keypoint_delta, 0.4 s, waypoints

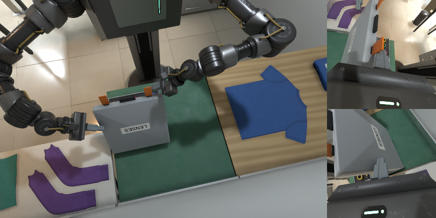R -288 777 148, 74 67 3, 5 0 -100, 0. L -61 715 311, -78 62 -7, -10 -1 100, 0. Base. Camera 1008, -1 96 29, 100 1 0

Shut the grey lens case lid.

R492523567500499500500499500 L487570572499500502499500502 B500500500
